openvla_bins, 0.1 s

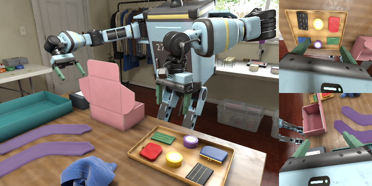R -340 -91 992, 58 80 -16, -59 28 -76, 110. L 111 42 667, -1 93 36, -70 -26 66, 100. Base. Camera 1277, -1 -94 -35

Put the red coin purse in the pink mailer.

128 128 128 128 128 128 255 125 133 130 128 140 133 232 128 128 128
